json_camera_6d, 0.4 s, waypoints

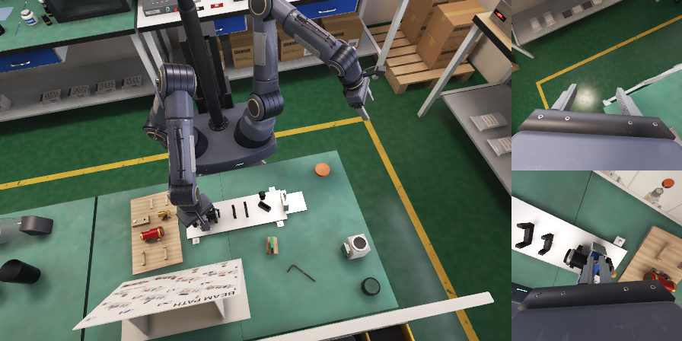R -190 177 1021, 6 49 87, -75 59 -28, 9. L 392 -220 1013, 58 50 64, -32 87 -38, 74. Base. Camera 1049, -6 -49 -87
{"right": {"position": [-0.190, 0.177, 1.021], "rotation": [0.654, 0.637, -0.408, -0.753, 0.594, -0.281], "gripper": 0.009}, "left": {"position": [0.392, -0.220, 1.013], "rotation": [0.747, -0.014, -0.664, -0.322, 0.867, -0.380], "gripper": 0.074}, "base": [0.000, 0.000, 0.000]}

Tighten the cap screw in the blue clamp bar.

{"right": {"position": [-0.190, 0.178, 1.021], "rotation": [-0.165, 0.862, -0.479, -0.985, -0.116, 0.131], "gripper": 0.000}, "left": {"position": [0.393, -0.220, 1.013], "rotation": [0.747, -0.014, -0.664, -0.322, 0.867, -0.381], "gripper": 0.074}, "base": [0.000, 0.000, 0.000]}
